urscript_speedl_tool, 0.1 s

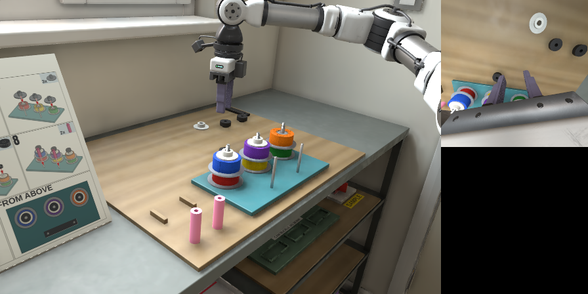R 29 290 891, 0 100 -1, 32 0 95, 38. Base. Camera 404, 3 41 91, 100 -7 0

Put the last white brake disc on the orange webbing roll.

speedl(in_tool([0.170, 0.147, 0.081, 0.00, 0.00, 0.00]), a=5)
rq_move(167)
set_base([0.000, 0.000, 0.00])
